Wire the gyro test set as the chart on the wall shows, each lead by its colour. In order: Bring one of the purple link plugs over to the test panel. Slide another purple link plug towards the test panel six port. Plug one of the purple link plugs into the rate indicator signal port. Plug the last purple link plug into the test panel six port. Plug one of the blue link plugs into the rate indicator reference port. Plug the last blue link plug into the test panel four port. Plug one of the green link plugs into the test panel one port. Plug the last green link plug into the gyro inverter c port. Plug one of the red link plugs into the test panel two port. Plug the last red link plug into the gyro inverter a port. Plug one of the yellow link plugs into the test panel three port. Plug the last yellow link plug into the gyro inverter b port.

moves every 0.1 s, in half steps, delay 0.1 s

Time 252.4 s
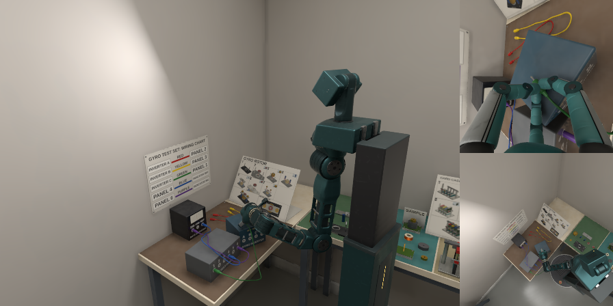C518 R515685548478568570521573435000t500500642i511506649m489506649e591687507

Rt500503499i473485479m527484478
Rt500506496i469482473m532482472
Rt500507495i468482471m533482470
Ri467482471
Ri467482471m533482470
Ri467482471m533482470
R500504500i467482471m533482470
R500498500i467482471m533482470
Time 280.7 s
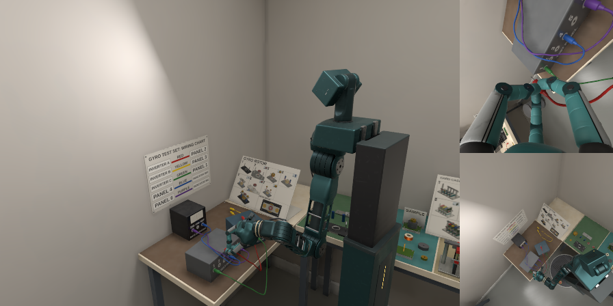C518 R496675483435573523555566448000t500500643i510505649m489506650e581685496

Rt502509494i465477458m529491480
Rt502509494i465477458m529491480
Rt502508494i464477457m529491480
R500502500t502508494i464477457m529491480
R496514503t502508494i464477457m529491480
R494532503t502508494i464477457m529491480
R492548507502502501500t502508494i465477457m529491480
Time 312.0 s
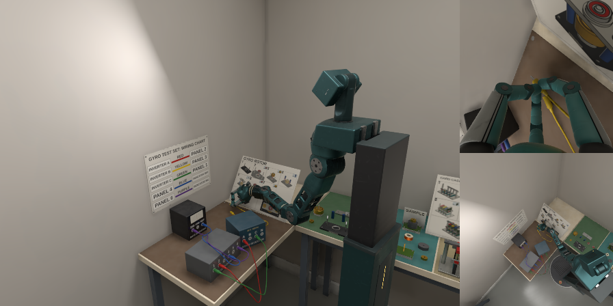C518 R501704629435568532550571450000t500501642i510506650m490506649e577678543

R502466496511498504500
R503456495518500505500
R504450493521504507500
R503442490526506507500
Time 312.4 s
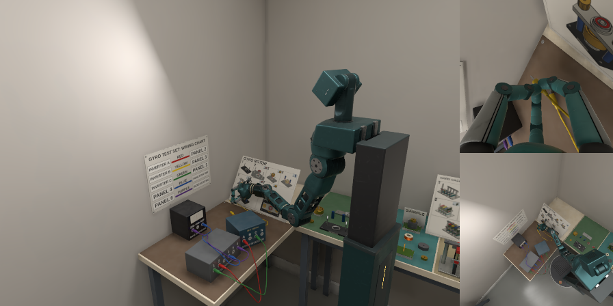C518 R501695628433562541547578459000t500501642i510506650m490506649e578680539

R502432492529510509500
R504422489533516511500
R507414488536520513500
R508408489536526513500
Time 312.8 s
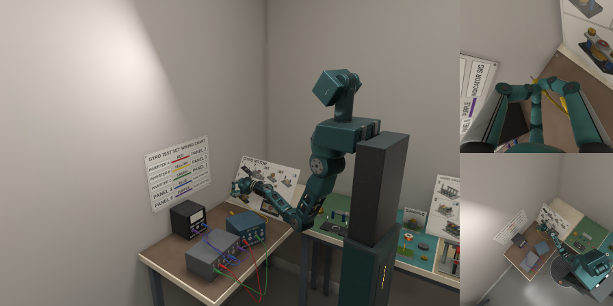C518 R502681627434548558539588472000t500501642i510506650m490506649e580682532

R512412491533528511500
R511436492523522508500
R506462497513516505500
R504476500507512504500
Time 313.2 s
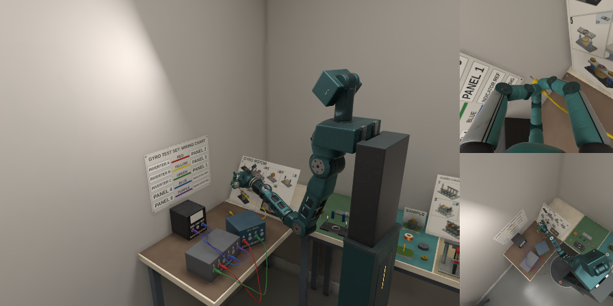C518 R505664626443529577528595485000t500501642i510506650m490506649e580684528

R504478500505510503500
R504474497507510504500
R503474495507510504500
R505478496506510501500
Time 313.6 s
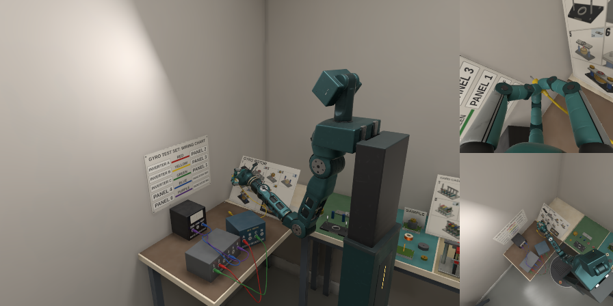C518 R505660626448524582525596488000t500501642i510506650m490506649e579684527

R505482498504510500500
R507472499505514503500
R514442499511530508500
R519418494515544510500
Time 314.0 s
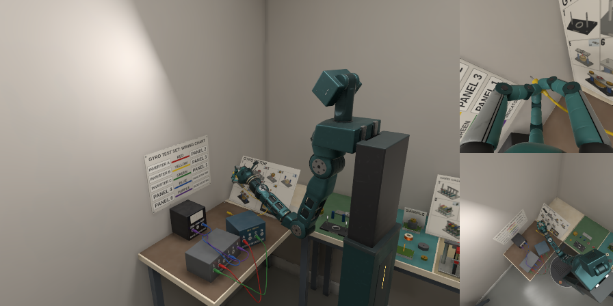C518 R507654626456519588522597490000t500501642i510506650m490506649e577683527

R520408493514550512500
R520408493510550510500
R517408494506550510500
R516410493501550510500
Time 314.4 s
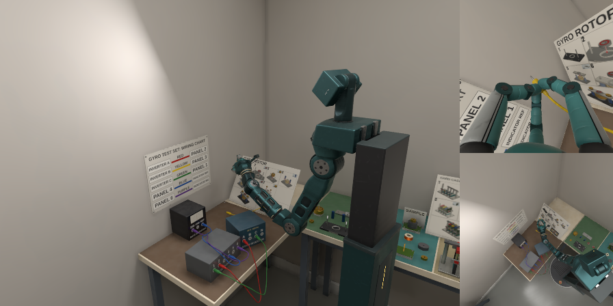C518 R513635625489508599511599493000t500501642i510506650m490506649e564678531

R511410492498550508500
R508410490494548506500
R505410491493546505500
R503412490490542506500
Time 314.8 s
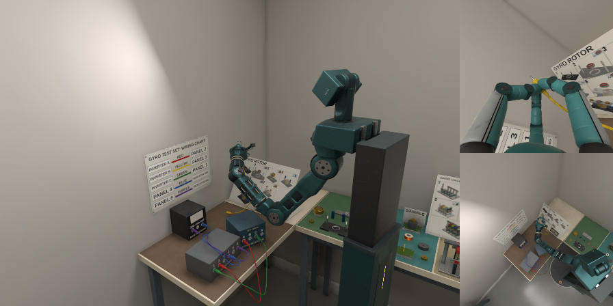C518 R516616623524510597502599489000t500501642i510506649m490506649e545665538

R503416490490538506500
R501420489491534504500
R501424489491530504500
R502428488491526504500
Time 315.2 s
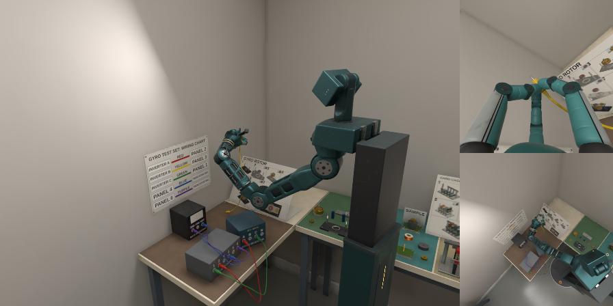C518 R517596620551519584493598482000t500501642i510506649m490506649e531646544

R502436488491522504500
R503440486492518502500
R504440484494516503500
R505440482494516506500
